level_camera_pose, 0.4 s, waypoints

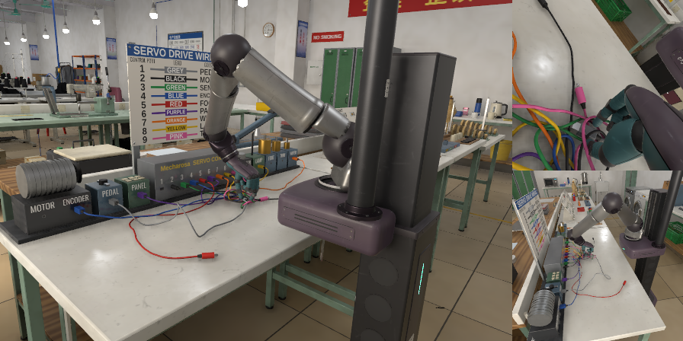R -17 377 1130, -2 100 1, 97 3 -26, 10, tips 15 29 125, 15 64 126, 6 44 74, -10 41 66, -21 40 60. Base. Camera 403, 1 25 97, 100 -4 0
R496594533498600501597503474010t500500500i500500500m500500500r500500500l500500500 B500500500

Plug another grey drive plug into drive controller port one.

R496596533500600501597500475009t500501499i499500499
